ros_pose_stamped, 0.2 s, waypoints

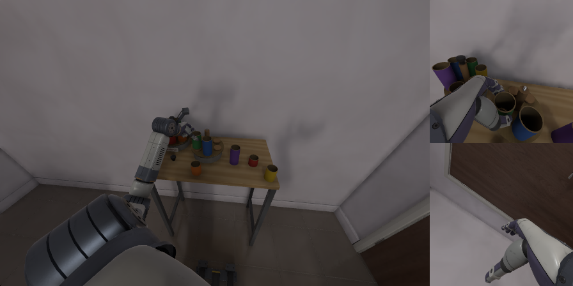R 536 -244 412, 88 47 11, 46 -88 5, 96, tips 15 -12 123, 21 106 124, 4 106 125, -13 107 122, -28 104 102. L 533 551 158, 55 -34 -77, -51 -86 1, 45, tips 15 -15 124, 24 -75 125, 7 -75 125, -10 -43 56, -22 -41 51. Head 41 37. Camera 116 57 589, 61 52 -60, 65 -76 0
right_pose: {position: {x: 0.5359, y: -0.2441, z: 0.4121}, orientation: {x: -0.645, y: -0.177, z: -0.726, w: 0.162}}
right_gripper: {position: 0.0960}
right_thumb: {thumb_x: 0.0149, thumb_y: -0.0120, thumb_z: 0.1231}
right_index: {index_x: 0.0211, index_y: 0.1056, index_z: 0.1242}
right_middle: {middle_x: 0.0039, middle_y: 0.1063, middle_z: 0.1253}
right_ring: {ring_x: -0.0126, ring_y: 0.1067, ring_z: 0.1216}
right_little: {little_x: -0.0282, little_y: 0.1044, little_z: 0.1022}
left_pose: {position: {x: 0.5327, y: 0.5507, z: 0.1579}, orientation: {x: 0.906, y: -0.250, z: 0.329, w: 0.094}}
left_gripper: {position: 0.0451}
left_thumb: {thumb_x: 0.0151, thumb_y: -0.0148, thumb_z: 0.1243}
left_index: {index_x: 0.0242, index_y: -0.0747, index_z: 0.1255}
left_middle: {middle_x: 0.0066, middle_y: -0.0750, middle_z: 0.1252}
left_ring: {ring_x: -0.0101, ring_y: -0.0427, ring_z: 0.0559}
left_little: {little_x: -0.0220, little_y: -0.0412, little_z: 0.0510}
head: {pan: 0.708, tilt: 0.645}

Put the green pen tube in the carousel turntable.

right_pose: {position: {x: 0.5361, y: -0.2440, z: 0.4121}, orientation: {x: -0.645, y: -0.177, z: -0.726, w: 0.161}}
left_pose: {position: {x: 0.5332, y: 0.5524, z: 0.1519}, orientation: {x: 0.906, y: -0.249, z: 0.329, w: 0.094}}
left_gripper: {position: 0.0305}
left_thumb: {thumb_x: 0.0161, thumb_y: -0.0300, thumb_z: 0.1222}
left_index: {index_x: 0.0234, index_y: -0.0668, index_z: 0.1243}
left_middle: {middle_x: 0.0064, middle_y: -0.0680, middle_z: 0.1233}
left_ring: {ring_x: -0.0104, ring_y: -0.0421, ring_z: 0.0562}
left_little: {little_x: -0.0214, little_y: -0.0408, little_z: 0.0514}
